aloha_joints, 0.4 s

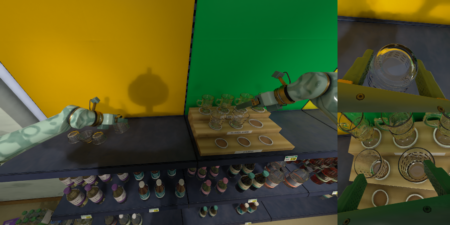R joints 39 65 -17 102 -127 89 -20, 510 -395 210, 61 30 -73, 30 -94 -14, 93. L joints 64 55 -71 98 -126 48 17, 573 228 100, 63 -42 -66, -35 -91 24, 65. Torso joints 647. Base. Camera 99 -5 499, 80 -5 -60, -6 -100 0
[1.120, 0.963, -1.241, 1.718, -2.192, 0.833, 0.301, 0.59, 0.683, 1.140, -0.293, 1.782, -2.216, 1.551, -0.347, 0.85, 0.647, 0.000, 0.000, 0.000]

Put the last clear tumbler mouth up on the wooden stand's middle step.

[1.085, 0.925, -1.168, 1.822, -2.218, 0.916, 0.626, 0.50, 0.422, 1.039, -0.048, 1.922, -2.089, 1.435, -0.147, 0.85, 0.647, 0.000, 0.000, 0.000]
